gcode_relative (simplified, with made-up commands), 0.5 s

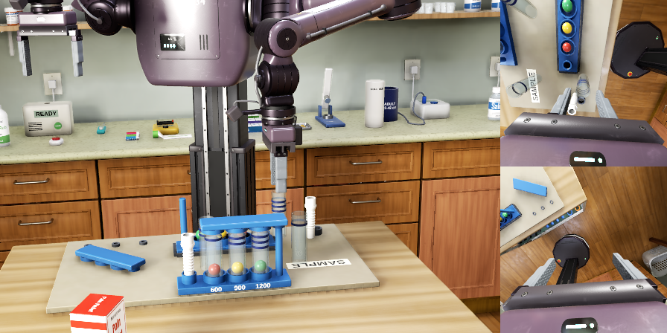R 392 -206 337, 0 0 -100, 0 -100 0, 110. L 407 285 122, 0 0 -100, -92 -39 0, 47. Base. Camera 1679 587 498, -93 -26 -25, -27 96 -2

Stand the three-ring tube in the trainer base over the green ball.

T1 G91 G1 X0.4 Y0.1 Z-0.1
T2 G91 G1 X0.0 Y0.8 Z-37.0 A0.2 B0.5 C0.5 S47.2
